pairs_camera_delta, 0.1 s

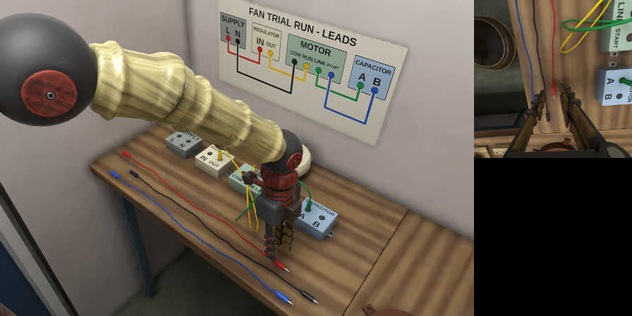R 92 203 842, 5 78 62, 66 -49 56, 30. Base. Camera 1597, 1 -75 -66

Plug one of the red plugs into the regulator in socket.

position x=+1 y=+7 z=+8 rotation rx=+0.5 ry=-0.3 rz=+0.4 grip=-10 | base forward=+0 left=+0 turn_left=+0.0
